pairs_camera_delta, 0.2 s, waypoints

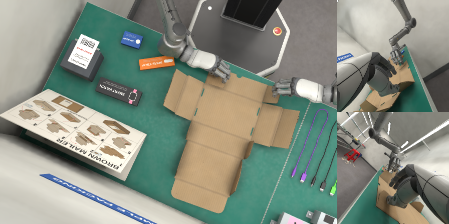R 199 -142 1409, 53 50 69, 72 15 -67, 28, tips 15 29 134, 25 73 135, 6 74 135, -11 74 132. L 408 -77 1355, -53 14 84, 82 35 46, 30, tips 15 -27 134, 25 -74 135, 6 -74 135, -11 -74 131. Base. Camera 1414, 0 -14 -99

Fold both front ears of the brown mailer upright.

R: position x=+0 y=+0 z=+6 rotation rx=-0.1 ry=+0.7 rz=-0.1 grip=+22 thumb thumb_x=-4 thumb_y=-22 thumb_z=+2 index index_x=+0 index_y=+0 index_z=+0 middle middle_x=+0 middle_y=-1 middle_z=+0 ring ring_x=+0 ring_y=+1 ring_z=+0 | L: position x=-13 y=-4 z=+1 grip=+1 thumb thumb_x=+0 thumb_y=+0 thumb_z=+0 middle middle_x=+0 middle_y=+1 middle_z=+0 ring ring_x=+0 ring_y=+0 ring_z=+0 | base forward=+0 left=+0 turn_left=+0.0
